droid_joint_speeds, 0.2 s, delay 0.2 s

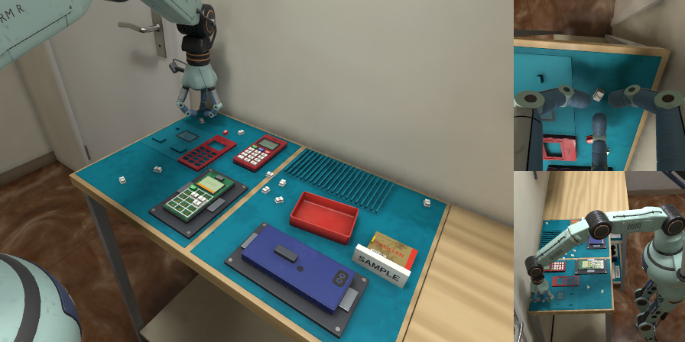R joints -19 67 50 -1 59 46, 632 225 23, -1 1 -100, 90 -44 -1, 24, tips 0 -20 133, 18 10 133, -17 10 133. Torso joints 310. Base. Camera 34 -376 471, 66 44 -61, 58 -81 4

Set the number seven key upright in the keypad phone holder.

[0.00, 0.00, 0.00, 0.00, 0.00, 0.00, 0.83, 0.000, 0.000, 0.000, 0.000, 0.000, 0.000, 0.000, 0.000, 0.000, 0.000, 0.000, 0.000, 0.00]
